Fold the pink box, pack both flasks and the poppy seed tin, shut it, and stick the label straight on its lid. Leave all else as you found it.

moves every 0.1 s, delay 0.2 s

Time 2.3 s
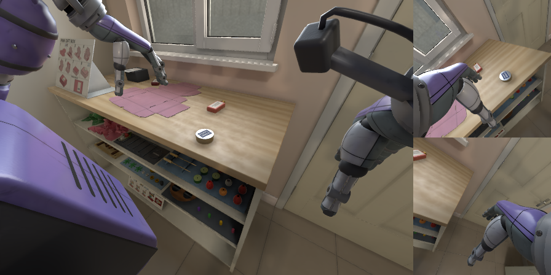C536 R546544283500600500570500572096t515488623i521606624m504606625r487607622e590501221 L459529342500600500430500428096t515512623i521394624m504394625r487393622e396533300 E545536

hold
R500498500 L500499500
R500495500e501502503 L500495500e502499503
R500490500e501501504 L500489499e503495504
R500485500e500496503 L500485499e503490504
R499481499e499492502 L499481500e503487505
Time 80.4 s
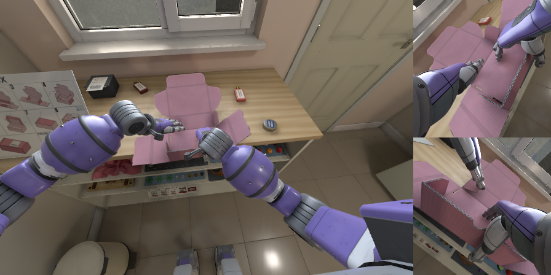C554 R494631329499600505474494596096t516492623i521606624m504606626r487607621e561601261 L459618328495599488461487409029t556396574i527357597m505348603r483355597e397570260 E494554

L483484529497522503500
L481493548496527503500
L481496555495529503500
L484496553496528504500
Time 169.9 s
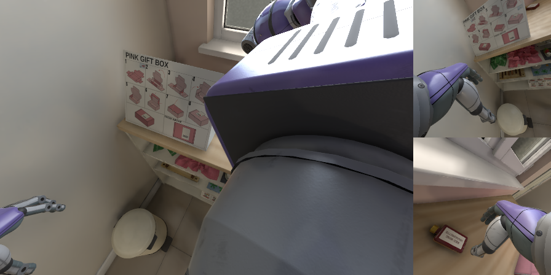C555 R566606399502599490599500516069t515505624i521588625m504588626r488589622e559516339 L416591251500600500509500400088t515504624i521401626m504402626r488401622e409555154 E445554

hold
hold
R500500500e507507498
Re513512496
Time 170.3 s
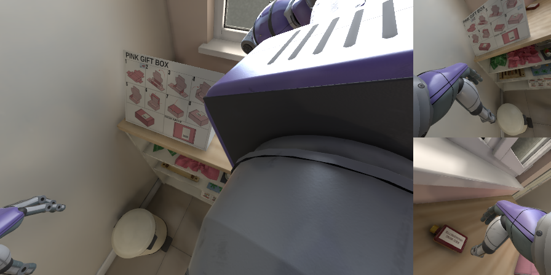C555 R566606398502599490599500517069t515505624i521588625m504588626r488589622e559516339 L416591251500600500509500400088t515504624i521401626m504402626r488401622e409555154 E445554

Re513514495
Re510512496
Re508512496
Re507510497
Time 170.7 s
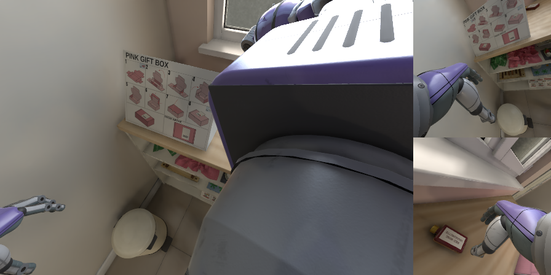C555 R566606398502599490599500517069t515505624i521588625m504588626r488589622e564521338 L416591251500600500509500400088t515504624i521401626m504402626r488401622e409555154 E445554

R498507506500499500500
R494519517500498500500e503566495
R494531519500499500500e488574498
R486535522501497501500e472566503
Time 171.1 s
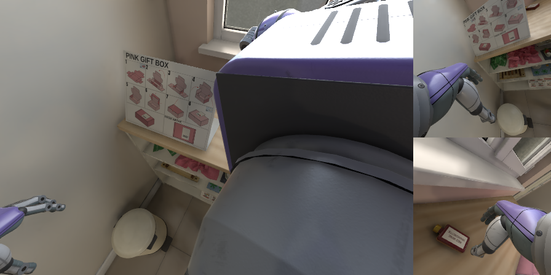C555 R566609401503599489598499517069t515505624i521588625m504588626r488589622e568535336 L416591251500600500509500400088t515504624i521401626m504402626r488401622e409555154 E445554

R487530515e471542503
R494526507500499499500
R499522503
R501521501
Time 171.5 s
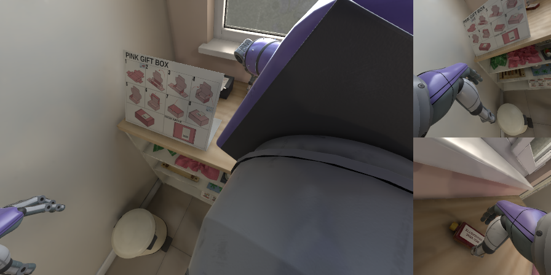C555 R562622407502599489598500520069t515505624i521588625m504588626r488589622e557555336 L416591251500600500509500400088t515504624i521401626m504402626r488401622e409555154 E445554

R500517500
hold
R500502500
hold
